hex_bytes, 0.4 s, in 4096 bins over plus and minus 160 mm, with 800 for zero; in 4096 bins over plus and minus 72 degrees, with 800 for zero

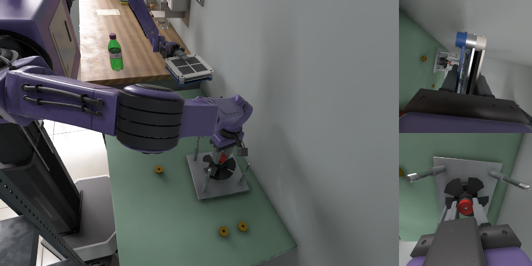R 150 593 471, 0 100 0, 86 1 50, 34. L 1 493 899, 67 0 -75, 0 -100 0, 36. Base. Camera 696, 9 71 69, 99 -13 0

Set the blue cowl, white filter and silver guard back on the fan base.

7FC7F98027FB7FDCFFBD8800800800800800800FFF800800800
